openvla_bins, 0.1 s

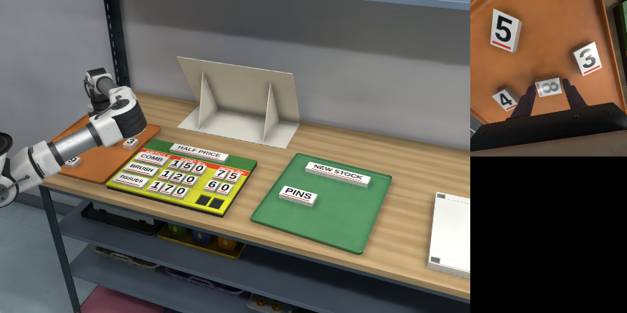R -446 -66 1747, 1 83 55, 79 33 -51, 52. Base. Camera 1801, -1 -84 -55

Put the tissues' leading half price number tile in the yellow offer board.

128 128 128 128 128 128 81 128 128 128
